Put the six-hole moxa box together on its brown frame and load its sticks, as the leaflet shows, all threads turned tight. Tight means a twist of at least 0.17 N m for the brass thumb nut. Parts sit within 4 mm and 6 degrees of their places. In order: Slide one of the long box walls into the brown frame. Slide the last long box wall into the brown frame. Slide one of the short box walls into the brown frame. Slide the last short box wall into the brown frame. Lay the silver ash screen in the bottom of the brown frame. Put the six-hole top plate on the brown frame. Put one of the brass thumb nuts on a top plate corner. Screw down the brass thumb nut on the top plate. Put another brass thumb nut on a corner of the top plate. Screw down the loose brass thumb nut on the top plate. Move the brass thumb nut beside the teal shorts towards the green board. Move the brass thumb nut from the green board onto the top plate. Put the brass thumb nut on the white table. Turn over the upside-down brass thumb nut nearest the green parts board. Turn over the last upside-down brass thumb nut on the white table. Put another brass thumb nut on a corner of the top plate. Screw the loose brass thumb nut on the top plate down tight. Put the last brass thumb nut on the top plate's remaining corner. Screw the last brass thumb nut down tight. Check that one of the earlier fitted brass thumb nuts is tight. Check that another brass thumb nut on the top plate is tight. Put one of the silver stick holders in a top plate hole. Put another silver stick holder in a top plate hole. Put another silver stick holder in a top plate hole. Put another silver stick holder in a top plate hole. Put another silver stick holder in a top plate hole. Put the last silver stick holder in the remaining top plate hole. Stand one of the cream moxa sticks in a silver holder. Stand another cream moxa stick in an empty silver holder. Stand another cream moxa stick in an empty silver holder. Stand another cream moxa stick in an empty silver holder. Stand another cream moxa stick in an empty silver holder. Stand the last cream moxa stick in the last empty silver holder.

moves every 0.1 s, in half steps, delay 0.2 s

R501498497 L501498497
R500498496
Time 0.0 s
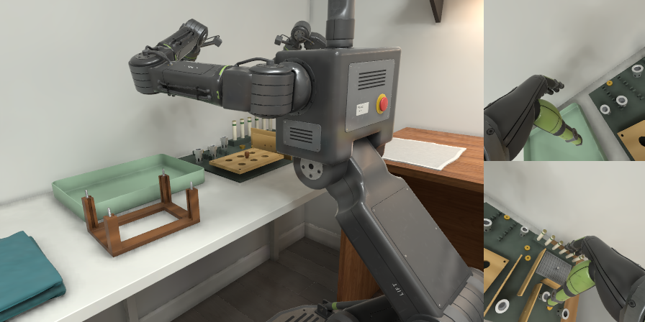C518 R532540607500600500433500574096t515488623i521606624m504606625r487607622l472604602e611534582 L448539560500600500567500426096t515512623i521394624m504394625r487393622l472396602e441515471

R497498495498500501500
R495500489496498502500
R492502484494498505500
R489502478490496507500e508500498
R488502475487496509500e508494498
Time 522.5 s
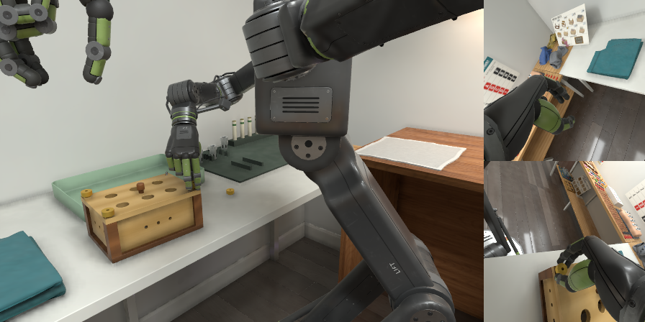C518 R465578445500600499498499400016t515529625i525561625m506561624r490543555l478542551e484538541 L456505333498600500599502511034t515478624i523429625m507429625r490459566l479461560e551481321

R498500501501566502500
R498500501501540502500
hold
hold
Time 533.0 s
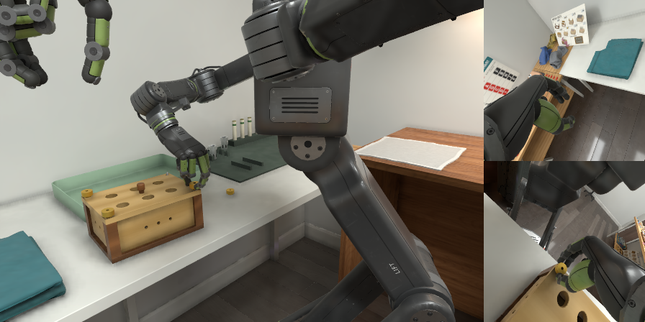C518 R465577445500600499578500437017t514531624i524563626m506563625r490540561l479540556e470531525 L455505333498600500599501511034t515478624i523429625m507429625r490459566l479461560e551481321

R501500502500598500500r500501497l500501498
R503498501500596500500l500501498
R503498501498596501500m499493497r500501498l500501498
R503500501498594501500
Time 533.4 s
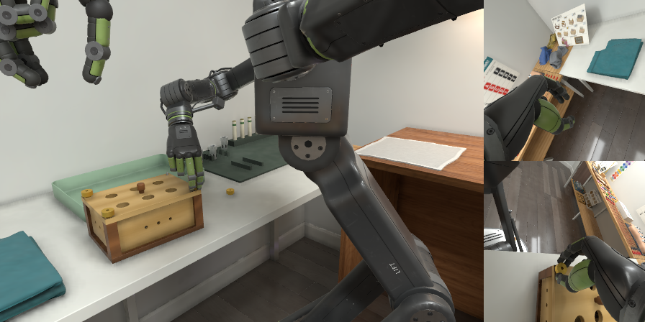C518 R465577445500600499514499401017t514531624i524563626m507563625r490541558l479540553e480533540 L455505333498600500599502511034t515478624i523429625m507429625r490459566l479461560e551481321

R503498501500584500500
R502498499500572500500t504516495r499501499l500501499
R500498500500546500500
hold
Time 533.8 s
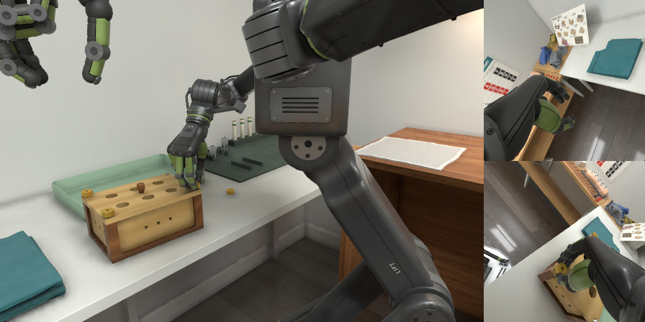C518 R466577445500600498451498413017t514531624i524562626m506563625r490541557l478541551e488540543 L455505333498600500599502511034t515478624i523429625m507429625r490459566l479461560e551481320

Rt504515496i498491497m500495498r500501499
Rt503511497i499493498m500496499
hold
hold
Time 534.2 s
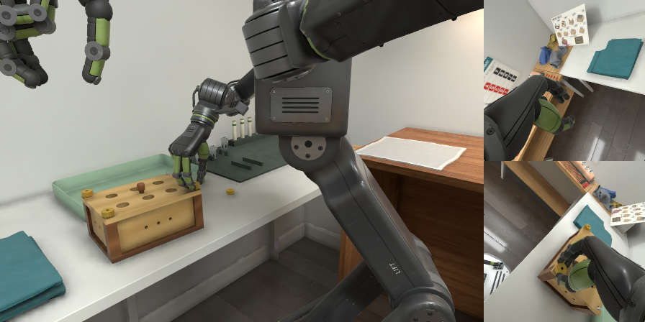C518 R466577445500600498439498421017t515531624i524562626m506562625r490543556l478542551e489544541 L455505332498600500599502511034t515478624i523429625m507429625r490459566l479461560e551481321

hold
R500500500
hold
Rt503513496
Rt503515495i498492497m500496498
Rt503517495i498491497m500495498
R501500502500498500500t502510498i499495499m500497499
R503498501500492500500t500502500i500499500m500499500
R502498499500476500500t500498500i500502500m500502500
R501500502500450500500t500496500i500504500m500504500
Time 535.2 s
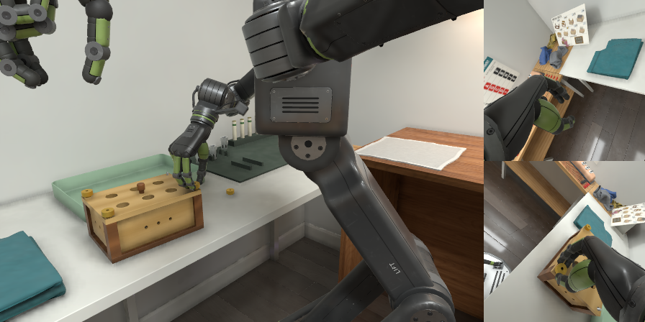C518 R466577445500600498440498420017t515530624i524562626m506562625r490543556l478542551e489544541 L455505332498600500599502511034t515478624i523429625m507429625r490459566l479461560e551481321

R499498503500428500500t501494500i500509500m500507500r500499501l500499501
R497498504500414500500t501494500i500506500m500506500r500499502l501497503
R497498504500408500500t500498500r500500505l500499504
R497498504497406499500r500499504l500499503
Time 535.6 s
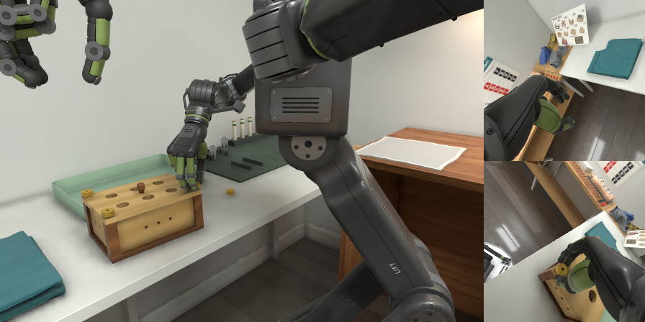C518 R466577445500600499471499404026t515526624i524567626m506567625r490543556l478542551e486537543 L456505332498600500599502511034t515478624i523429625m507429625r490459566l479461560e551481321

R499498503499404498500r500499507l501499505
R500498500500402500500l501499504
R500498500500404500500r500499504l501500504
R500498500500404500500
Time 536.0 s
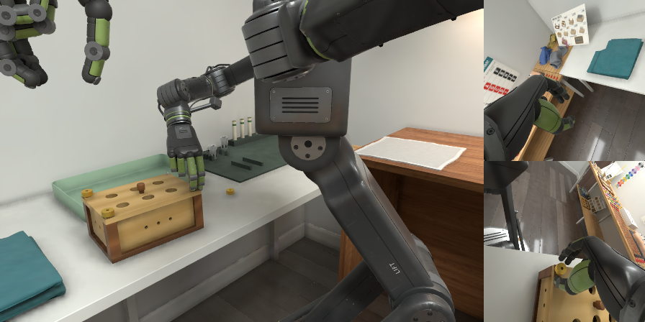C518 R465577445499600499540499408032t515523624i524570626m506570625r490541562l478539555e476530538 L455505333498600500599502511034t515478624i523429625m507429625r490459566l479461560e551481321

R501500502500406500500t500505500i500494500m501492500r500500501
R501500502500412500500m501490500
R499500503500426500500t500505500i500493500m500495500
R499500503500452500500t500504500i500495500
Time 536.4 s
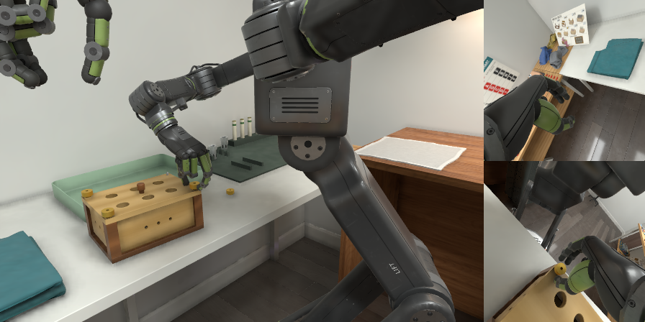C518 R465577445499600498591500458029t515525624i524569626m506569625r490540566l479539559e467528522 L455505332498600500599502511034t515478624i523429625m507429625r490459566l479461560e551481321

R499500503501480502500t500504500i499498499
R499500503501502502500t500501500i499496499m500498500
R501500502500524500500t500506498i499493498m500495498r500500499l500500499
R501500502500558500500t501513496i499489497m500492497r500500497l500500497e517506543
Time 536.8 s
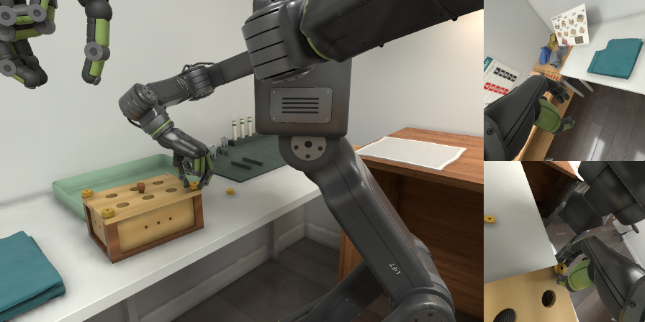C518 R466577445499600498600500495020t515530625i524564626m506564625r490540566l479539559e464527513 L455505332498600500599502511034t515478624i523429625m507429625r490459566l479461560e551481321

R499500503500584500500t502516495i498489497m500491497
R499500503500596500500r500500497l501500497
R502498504500600500500t503516495m499492497r500500497l501501498
R502498504500600500500i498489497l501501498e546504575
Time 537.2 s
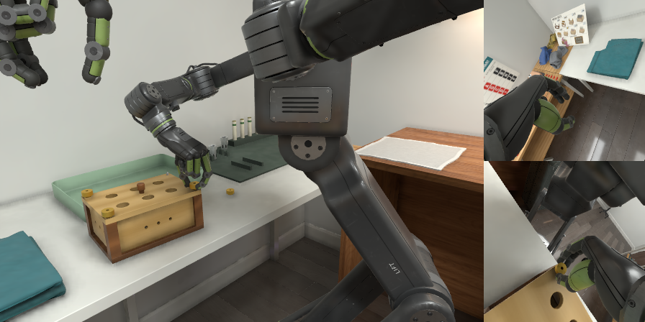C518 R465578445499600499590500457017t514531624i525562626m506562625r490540564l479539557e467528522 L455505333498600500599502511034t515478624i523429625m507429625r490459566l479461560e551481321

R501500502498600501500i498490497r500500497l500500498
R501500502498598501500
R503498501497596499500r500501497l500500498e549528541
R503498501500594500500e549554518
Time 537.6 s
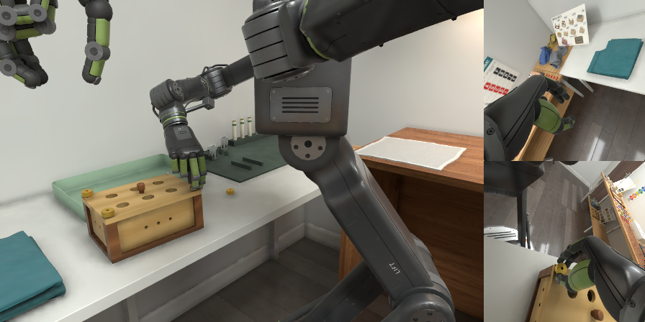C518 R465577445499600499537500407016t515531624i524562626m506562625r490540560l479540554e477530538 L455505332498600500599502511034t515478624i523429625m507429625r490459566l479461560e551481321

R503498501500592500500
R503498501498584501500r500501498l500501499
R502498499498568501500
R502498499500540500500
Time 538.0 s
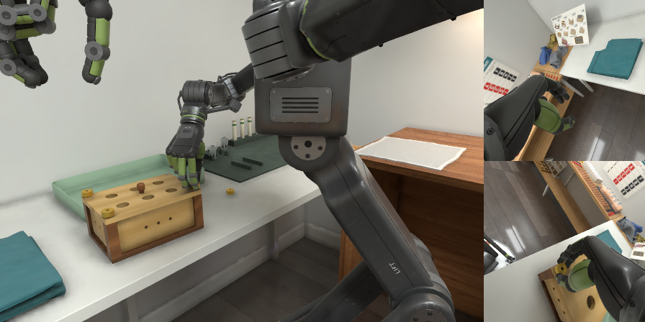C518 R466577445500600499468499405016t514530624i524562626m505562625r490541558l479540552e487539543 L455505333498600500599502511034t515478624i523429625m507429625r490459566l479461560e551481321

Rr499501499l500501499
hold
R501498502500500500500t503512497i499493498m501495498
Rt502510497i499494498m500496498
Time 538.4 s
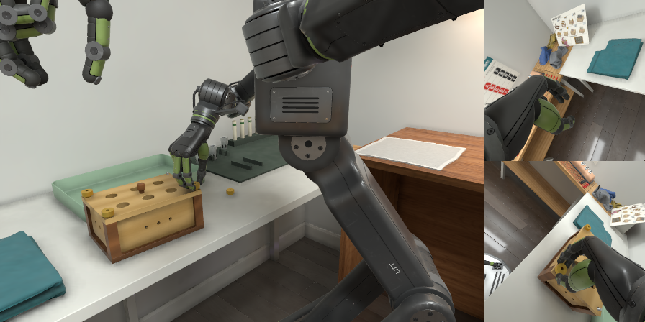C518 R466577445500600498439498421016t514530624i524562626m505561625r490542556l478541551e490545540 L455505332498600500599502511034t515478624i523429625m507429625r490459566l479461560e551481321

R502498499500494500500t501503499i500498499m500499499
R502498499500482500500t500499500i500501500m499501500
R501498502500456500500t500497500i500503500m500503500
R499498503500432500500t500496500i500506500m500505500
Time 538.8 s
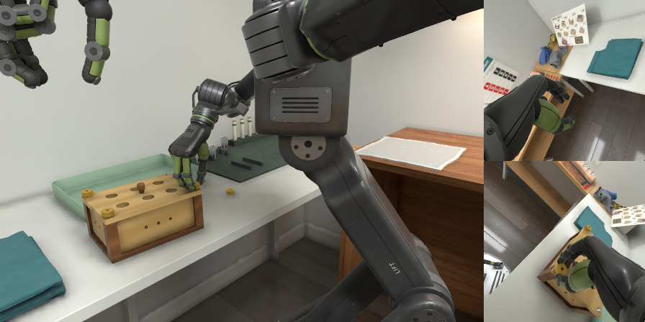C518 R466577445500600498442498419018t514529624i524562626m506562625r490543556l478542551e490545540 L455505333498600500599502511034t515478624i523429625m507429625r490459566l479461560e551481321

R499498503500416500500t500494500i499508500m500507500r500499504l500500503
R497498504500406500500t501497500i500505500m500505500l501498505
R497498504500404500500m501503500r500498507l501497505
R498498501499404498500l501498504
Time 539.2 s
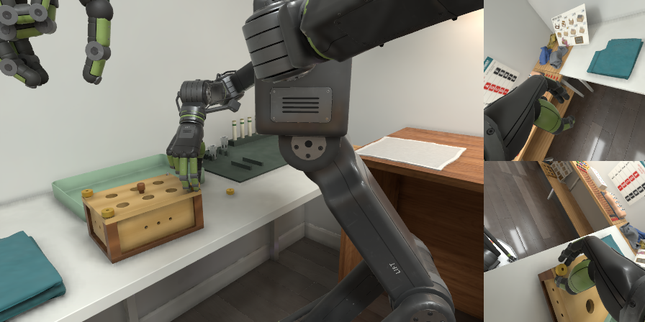C518 R466577445499600499492499400030t514524624i524569626m505569625r490542558l478542553e485536543 L456505333498600500599502511034t515478624i523429625m507429625r490459566l479461560e551481321

R498498501499402498500r500500503l500499504
R500498500500402500500r500500502l500500502
R501498502500404500500r500500502l500500502
R501498502500404500500t500505500i500494499m500495500r500500502
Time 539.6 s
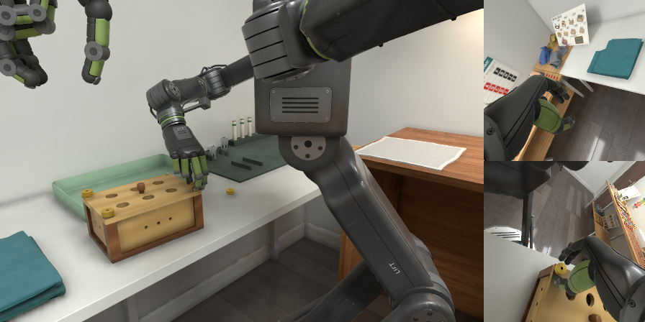C518 R465577445499600499560499420032t515523624i524570626m506570625r490541564l478539558e475530535 L455505332498600500599502511034t515478624i523429625m507429625r490459566l479461560e551481321

R500500500500410500500m500490500
R500502500500422500500i499494500m500495500
R499500503500448500500t500504500i499498500m500495500
R500500504501474502500t500504500i500501500m500501500
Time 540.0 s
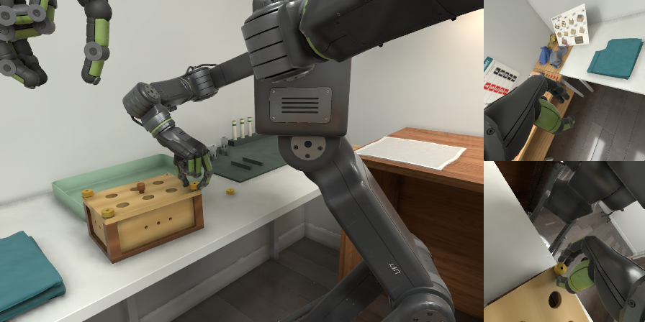C518 R466577444500600498597500477022t515527624i524565625m507564625r490541566l478539560e466529519 L455505332498600500599502511034t515478624i523429625m507429625r490459566l479461560e551481321

R500500504501498502500t500504500
R499500503500520500500t500502499i500497499m500498499
R501500502500550500500t501508498i499493499m500493498r500500498l501500498
R502500504500578500500t502514496i498490498m499489497r500500497e526510563
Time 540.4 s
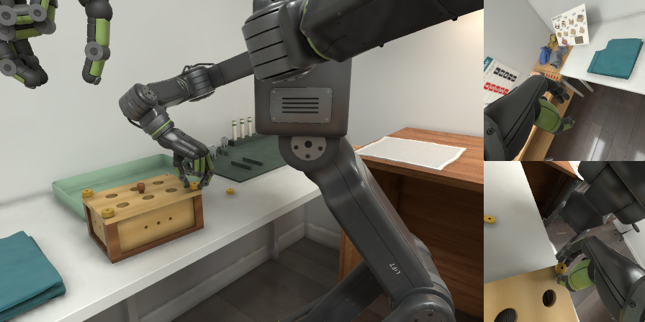C518 R465578444499600499600501491020t515530624i524566625m507565626r490541566l478539560e464528513 L455505332498600500599502511034t515478624i523429625m507429625r490459566l479461560e551481321

R502498504500594500500t502515495m499490496l501501497
R501498502500598500500t503516495i499491498m499490496r500500497
R501500502500600500500r500500497l501500497
R501498502498600501500m500491497l500500498e548502570
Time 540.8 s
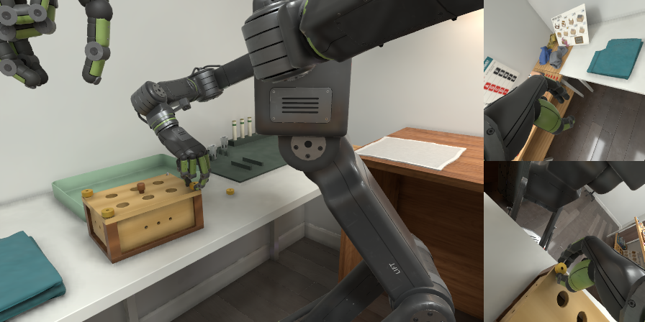C518 R465577445499600499578500437017t514531624i523563625m506562625r490541563l479539557e469530525 L455505333498600500599502511034t515478624i523429625m507429625r490459566l479461560e551481321

R501498502498598501500t502516495r500500497l500500498
R503498501498596501500l500500498e548522543
R503498501498596501500e552550524
R503498501498594501500r500501498l500501498
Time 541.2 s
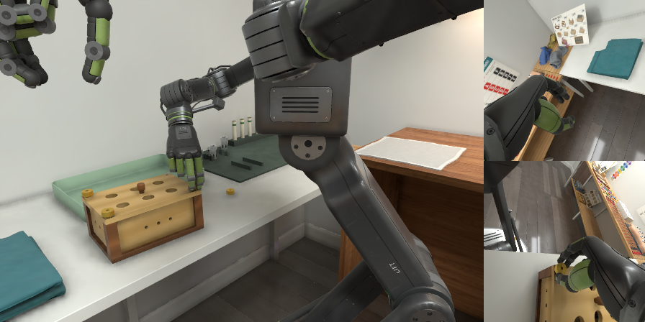C518 R465577445500600499514499401017t515531624i524563626m506562625r490540560l479540554e479531540 L455505333498600500599502511034t515478624i523429625m507429625r490459566l479461560e551481321

R503498501500586500500
R502498499500574500500
R502498499498546501500r500501499l500501499
hold
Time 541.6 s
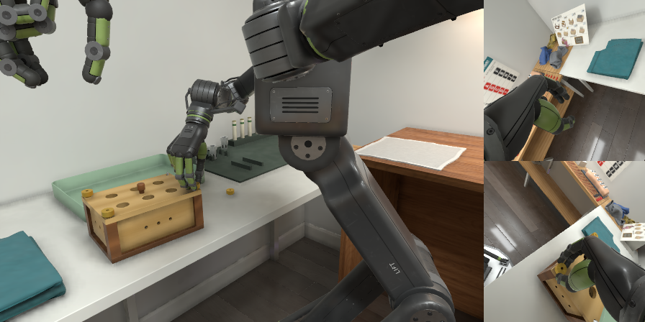C518 R466577445500600498450499413017t514530624i524562626m506562626r490541557l478541552e488541542 L455505333498600500599502511034t515478624i523429625m507429625r490459566l479461560e551481321

hold
R502498499500492500500t503513496i499495498m500494497r500501499
R502498499500482500500t501505499i499498499m500497499
R501496502500458500500t500499500i500501500m500501500r500499500
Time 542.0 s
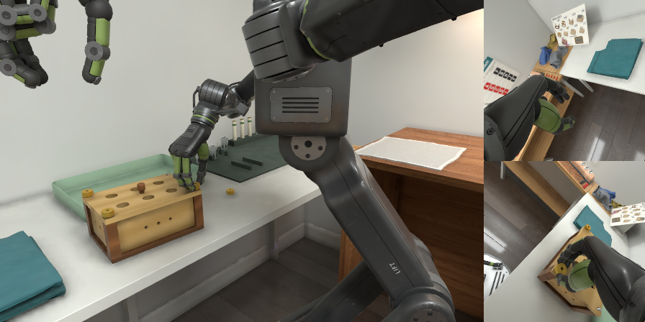C518 R466577445500600498440498420017t514530624i524562626m506561626r490542557l478541551e490546540 L455505333498600500599502511034t515478624i523429625m507429625r490459566l479461560e551481321

R501496502502432499500t499497500i500502500m500503500r500499501
R501498502500416500500t499496500i500504500m500505500
R499498503500406500500t500494500i500507500m500508500r500499502l500499503e462458492
R497498504500404500500t500496500i500505500r500499506
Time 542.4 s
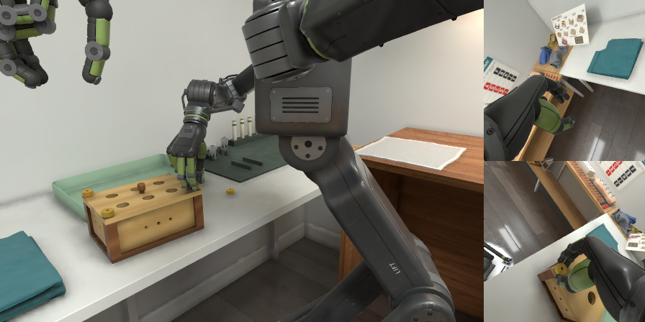C518 R466577445500600499474499403022t514527624i524565626m506564626r490542557l478541551e487539543 L455505332498600500599502511034t515478624i523429625m507429625r490459566l479461560e551481321

R496498502497404499500t501498500m500503500l501498504
R498498501497402499500t501500500l501499504
R500498500500404500500r500500502l501499504
R501500502500402500500r500500502l500500503
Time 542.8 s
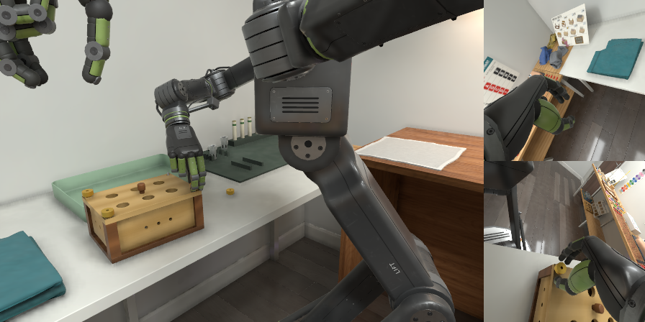C518 R465577445499600498544499410032t515523624i524570625m506571626r490540562l478540555e478532538 L455505333498600500599502511034t515478624i523429625m507429625r490459566l479461560e551481321

R501500502500404500500t500505500i500494500m500494500r500500503l500500502
R500500500500410500500
R500500500501422502500t500505500i500494500m500494500
R501500502501448502500t500504500i499499500m500494500
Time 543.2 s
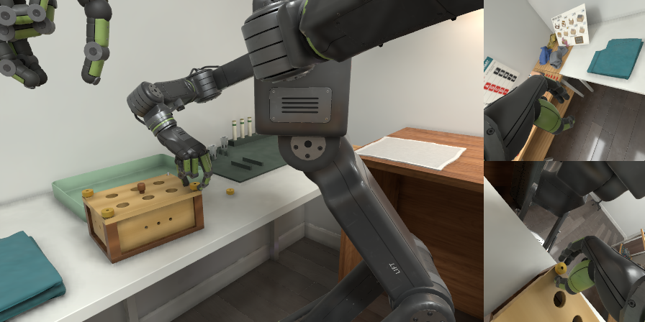C518 R465577444500600498593499463026t515526624i524567626m506567626r490540565l479539559e468530523 L455505332498600500599502511034t515478624i523429625m507429625r490459566l479461560e551481321

R500500504501474502500t500504500m500499499
R500500504500498500500t500502500i499497499m500498499
R499500503500520500500t500505499i500494499m500495498r500500499e502496513
R499500503500550500500t501511497i499491498m500491497r500500497l500500497
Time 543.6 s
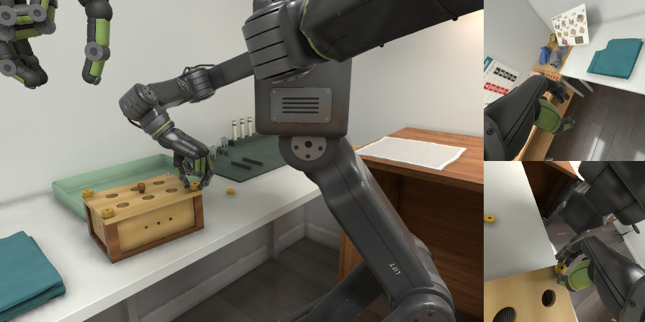C518 R466578444499600498600501495020t515530625i523566626m506564626r490540566l479539559e464529513 L456505332498600500599502511034t515478624i523429625m507429625r490459566l479461560e551481321

R500498504500578500500t502516495i499490497m500489496l501500497
R500498504500594500500r500500497
R499500503500600500500r500500497l501501498
R499498503500602500500m499491496l501501498e546506575
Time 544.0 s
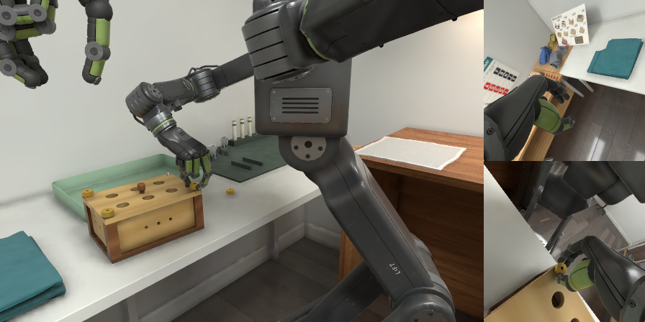C518 R466577444499600499588500453017t515531624i524563625m507563626r490540563l479539557e467530521 L455505332498600500599502511034t515478624i523429625m507429625r490459566l479461560e551481321

R499498503500602500500r500500497l500500498
R501498502498598501500r500500497l500500498
R503498501498598501500
R503498501497598499500t502515495m500492497r499501498l500501498e553548523
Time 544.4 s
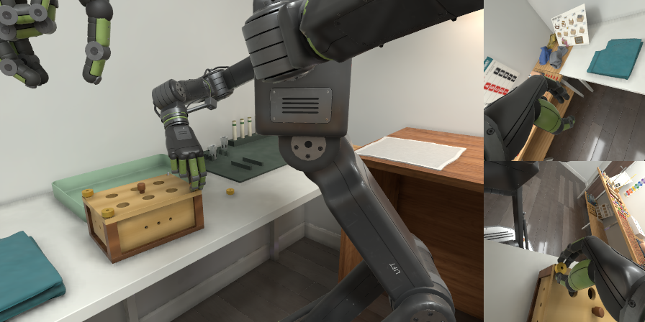C518 R465577445500600500532500405017t515531624i525564625m506562625r491540560l479540554e477532537 L455505333498600500599502511034t515478624i523429625m507429625r490459566l479461560e551481321

R502498499497596499500
R502498499498588501500
R502496499498572501500r500501498l500501499
R500496500500544500500
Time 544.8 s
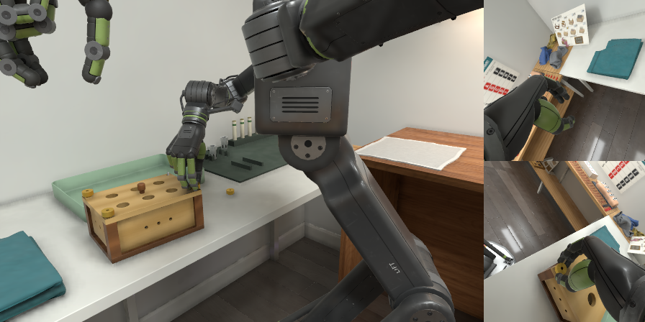C518 R466577445500600498462498407017t515531624i524563625m506562625r490541558l479541552e487540543 L455505333498600500599502511034t515478624i523429625m507429625r490459566l479461560e551481320

hold
hold
hold
hold
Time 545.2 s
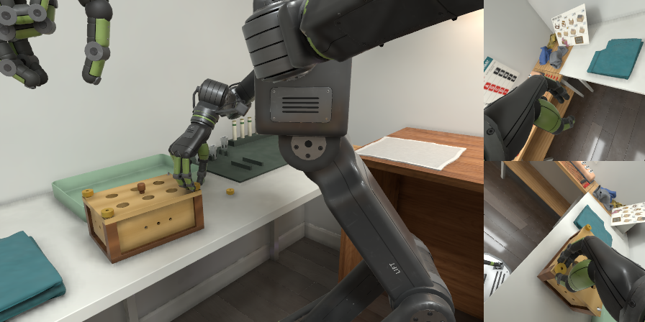C518 R466577445500600498439498421017t515531624i524563625m506562625r490542556l478542551e490546540 L455505332498600500599502511034t515478624i523429625m507429625r490459566l479461560e551481320

hold
Rt502511497i498495499m500495499r500501500
hold
Rm500495498
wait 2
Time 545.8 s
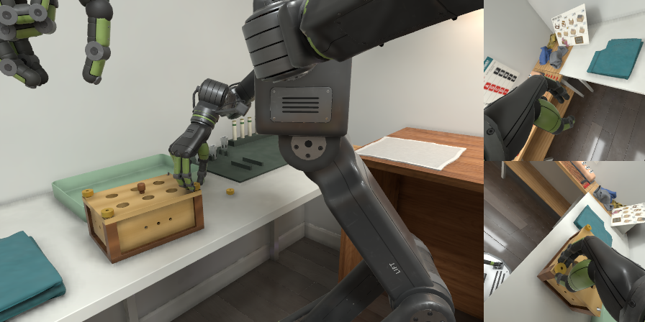C518 R466577445500600498439498421018t516530624i524564626m506562626r490542556l478542551e490546540 L456505332498600500599502511034t515478624i523429625m507429625r490459566l479461560e551481321

R500496500500494500500t501506498i500496499m500497499
R500496500500482500500t500501500i500499500m500499500
R500496500500458500500t500498500i500502500m500502500
R501496502500432500500t499497500i500504500m500505500
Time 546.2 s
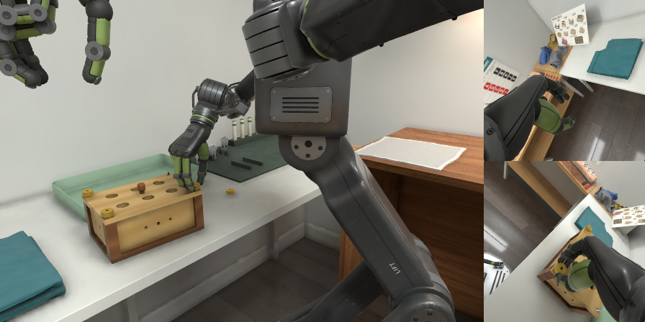C518 R466577445500600498442498418018t516530624i524564626m506562626r490543556l478542551e490546540 L455505332498600500599502511034t515478624i523429625m507429625r490459566l479461560e551481321

R499498503500416500500t499494500i500507500m500509500r500499502l500499501e471454510
R499500503499408498500i500505500
R498500501499402498500t499497500i500502500m500503500r500498506l500498505
R498498501497402499500r500499504l500499504
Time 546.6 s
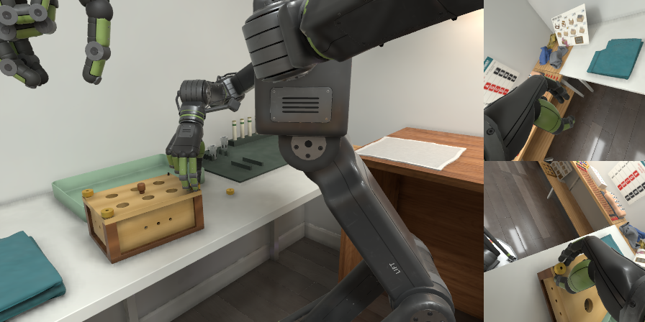C518 R466577445499600499491499400029t516525625i524569626m506569626r490542557l478541552e485538542 L456505333498600500599502511034t515478624i523429625m507429625r490459566l479461560e551481321

R500498500497402499500
R501498502500402500500r500500502l501500502
R501498502500402500500t500501500
R501500502500404500500t500506500i500493500m500494500r500500504l501499503
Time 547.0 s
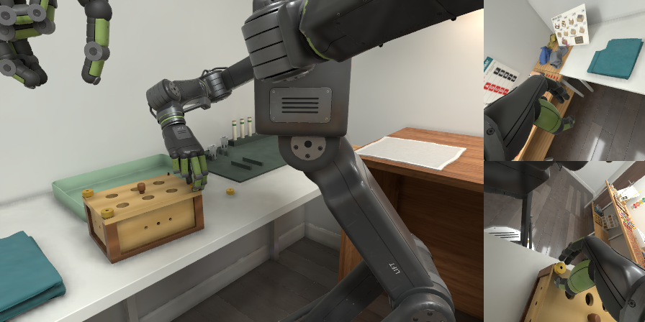C518 R465577444499600498560499420032t515523624i524570626m506570626r490541562l478540556e475532534 L455505332498600500599502511034t515478624i523429625m507429625r490459566l479461560e551481321

R501502502500412500500
R500500500500422500500t500505500i500493499m500494499l500500502
R500500500501446502500t500505500i500498499m500498499
R499500503501474502500t500504500
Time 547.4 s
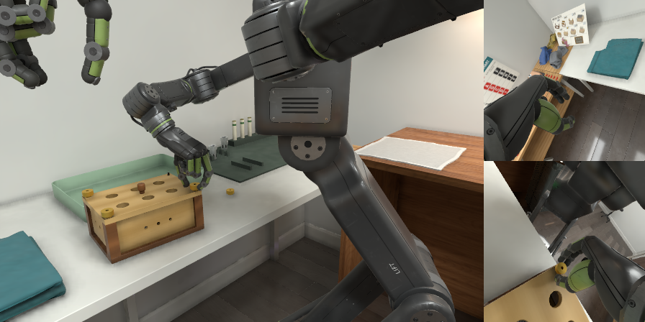C518 R465577444500600498597500477023t515528625i524566626m506566626r490540566l479539559e466530518 L455505332498600500599502511034t515478624i523429625m507429625r490459566l479461560e551481321

R500498504500498500500t500503499i499495499m500497499
R500500504500520500500t501507497i499492498m500494498r500500497l500500497
R499500503500552500500t501510496i498491498m500492497l501500497e514506538
R499498503500580500500t502512496i498491498m500492497r500500497
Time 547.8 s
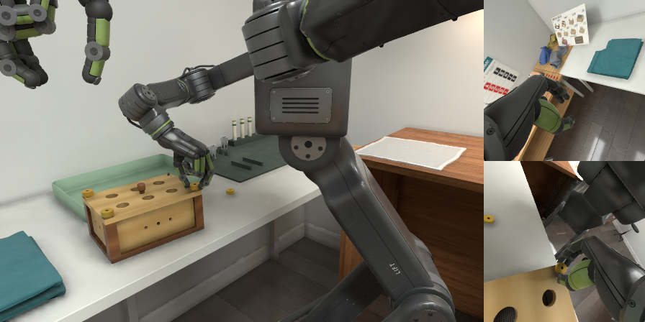C518 R466577444500600498600500492019t515531624i524565626m506565625r490541566l479539560e464529513 L455505332498600500599502511034t515478624i523429625m507429625r490459566l479461560e551481321

R499498503500594500500t502513496m500492497r500500497l501501497
R499498503500598500500t502514496i499490497m499492497
R499498503500600500500r500500497l500500498e546508575
R499498503500602500500r500500497l500500498
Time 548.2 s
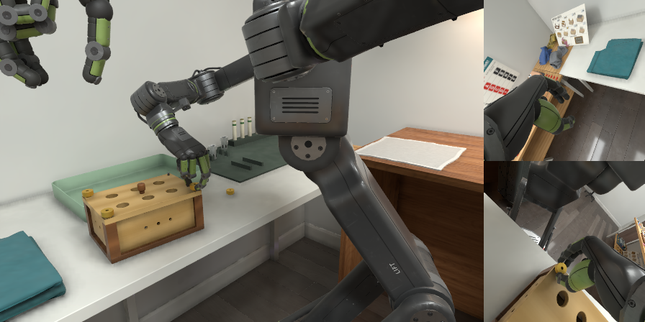C518 R466577444500600499578500437017t515532624i524564626m507564625r490541562l479540555e470532525 L455505333498600500599502511034t515478624i523429625m507429625r490459566l479461560e551481321

R501498502498602501500i498491497m500492497l500500498
R501498502498598501500r500501497l500501498
R501498502498596501500
R500498500498594501500
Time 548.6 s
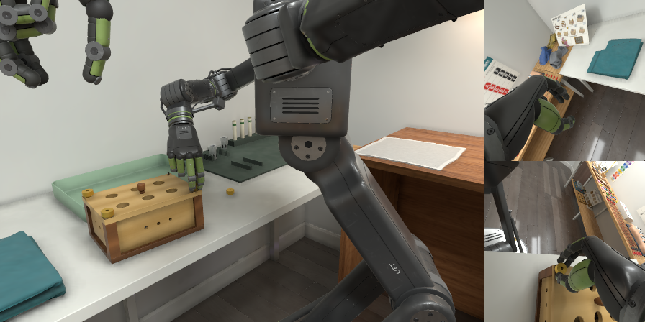C518 R466577445500600499515499401016t515532624i525563625m506563625r490540558l479540553e480533539 L456505332498600500599502511034t515478624i523429625m507429625r490459566l479461560e551482321

R500498500498586501500r499501499l500501499
R498496501498572501500
R498496501500546500500
R498496501500518500500t502513496i498492498m500494498r500501499
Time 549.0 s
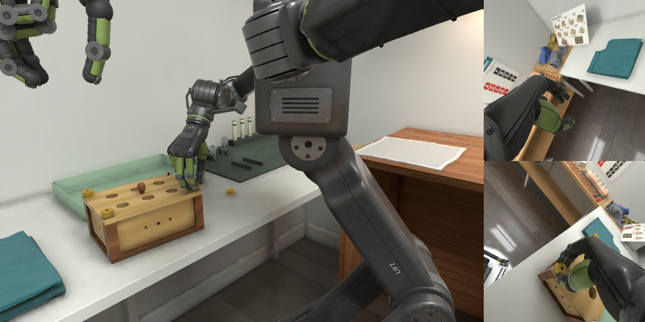C518 R466577445500600498451498413017t515531624i524563625m506563625r490542557l478541551e487540542 L456505333498600500599502511034t515478624i523429625m507429625r490459566l479461560e551482321

Rt502510497i498494498m500496498
Rt502511497
Rt502510497i499494498
R498498501500494500500t501505499i500498500m500498500
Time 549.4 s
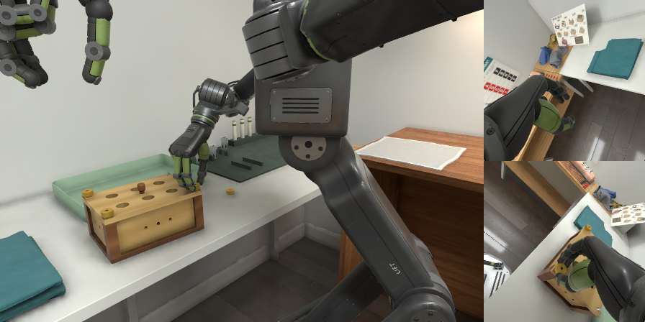C518 R466577444500600498439498421017t515530624i524563625m506563625r490543556l478542551e488545540 L455505332498600500599502511034t515478624i523429625m507429625r490459566l479461560e551482320

R499498498500486500500t500499500i500501500m500501500
R500496500500464500500t499498500i500503500m500503500
R501496502500438500500t499496500i500505500m500505500
R499498503500418500500t500495500i500506500m500506500r500499504l500499503
